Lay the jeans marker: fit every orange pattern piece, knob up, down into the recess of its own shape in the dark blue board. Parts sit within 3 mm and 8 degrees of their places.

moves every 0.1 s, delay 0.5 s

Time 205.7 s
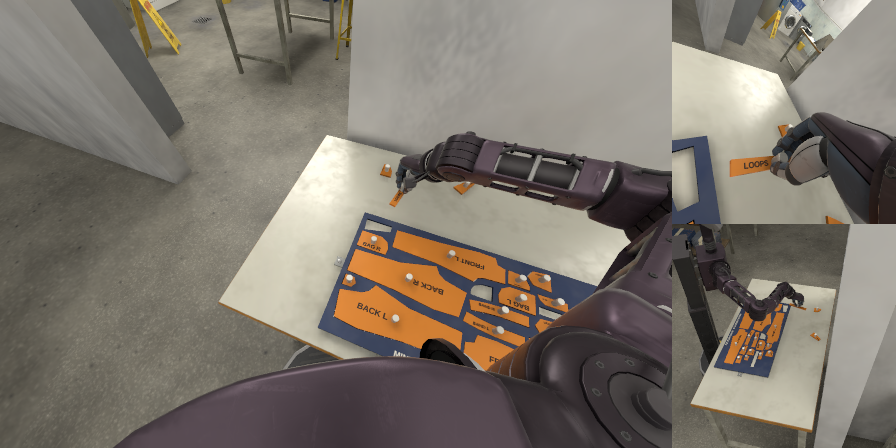C558 R544613348499600501478499597006t512530604i520548606m505548605r492535551l482533547e605557286

R549500451500525499500
R550501453499525499500e499480440
R550501454499525500500
R549500453499525500500
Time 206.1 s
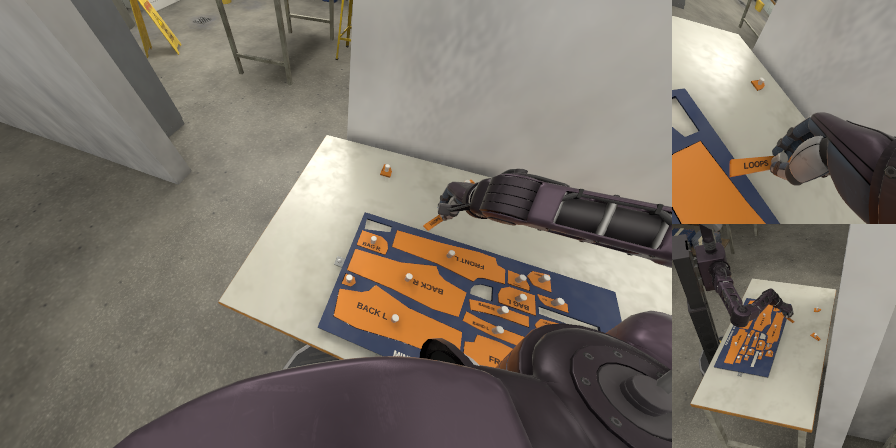C558 R565613328500600501514499599006t512530604i520548606m505548605r492535551l482533547e614552264

R548501451499525499500
R548506452499525499500
R546513455500524499500e485495463
R538520463500520499500e490505476
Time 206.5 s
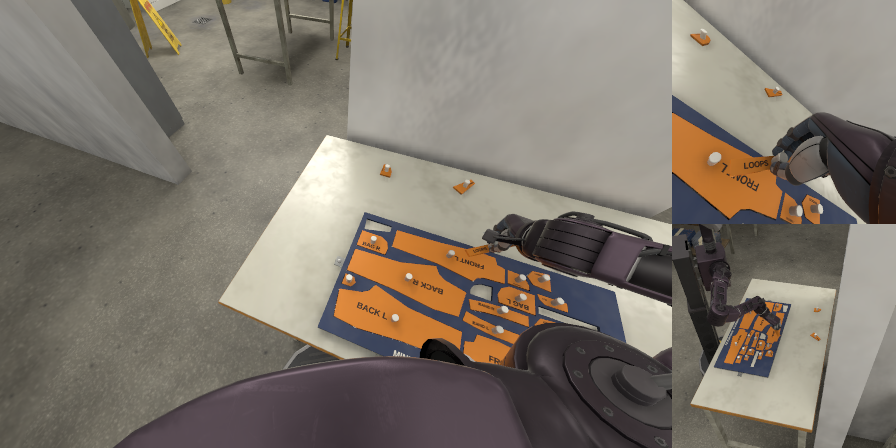C558 R587613308500600501549500587006t512530604i520548606m505548605r492535551l482533547e616544239

R527524474499514500500e496511489
R515520486499508500500e500510497
R506513495e502506502
hold
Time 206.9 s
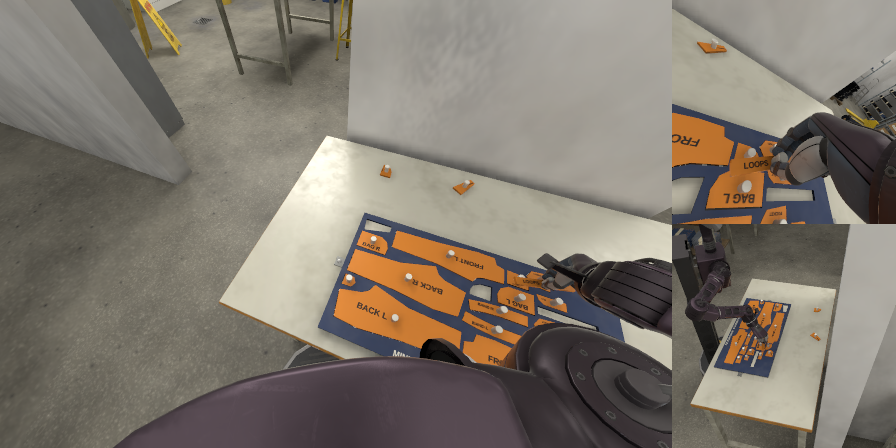C558 R610616286500600500579500561006t512530604i520548606m505548605r492535551l482533547e609537214

hold
R498500501
hold
hold
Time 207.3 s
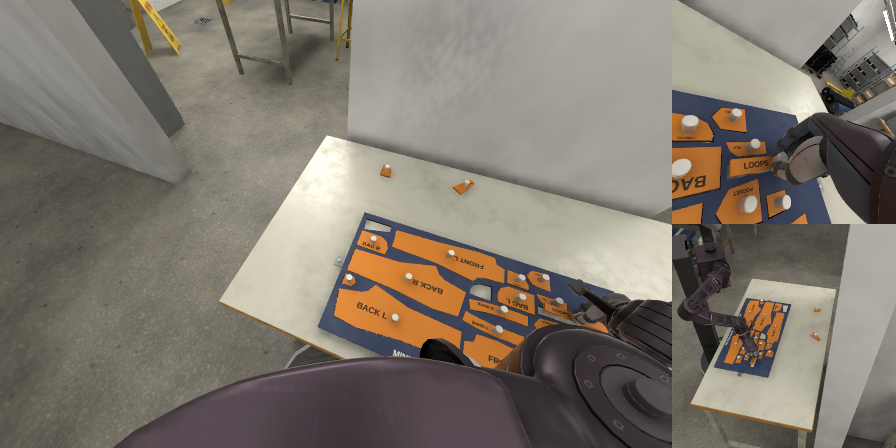C558 R620623276500600500589500546006t512530604i520548606m505548605r492535551l482533547e608539211

hold
hold
hold
hold
hold
